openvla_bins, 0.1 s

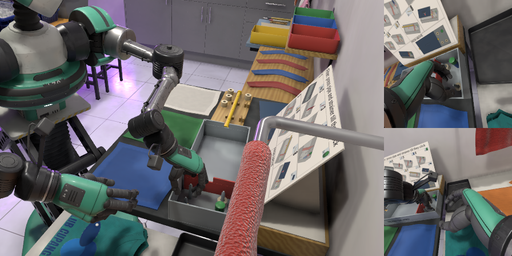R -153 132 648, 40 15 90, 83 35 -43, 50, tips 15 14 125, 24 79 126, 6 79 125, -10 40 66, -21 39 60. L -14 162 780, -9 83 55, -99 -1 -15, 28, tips 14 -25 124, 24 -68 126, 6 -68 126, -10 -43 56, -22 -41 51. Base. Camera 664, 4 -82 -57

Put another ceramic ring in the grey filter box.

128 128 128 128 128 128 134 128 128 128 128 128 128 128 128 128 128 128 128 128 128 128 128 128 128 128 128 128 76 128 128 128 128 128 128 128 128 128 128 128 128 127 127 127 128 128 128
